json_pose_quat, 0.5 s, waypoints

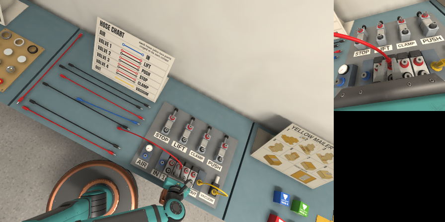R 507 -187 91, 73 26 -63, 33 -94 0, 14. Base. Camera 369 -26 961, 33 9 -94, 68 -72 17
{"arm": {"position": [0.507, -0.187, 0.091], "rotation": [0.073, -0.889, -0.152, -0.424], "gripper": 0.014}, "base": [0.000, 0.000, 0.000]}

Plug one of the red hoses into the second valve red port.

{"arm": {"position": [0.507, -0.187, 0.077], "rotation": [0.071, -0.895, -0.153, -0.412], "gripper": 0.000}}
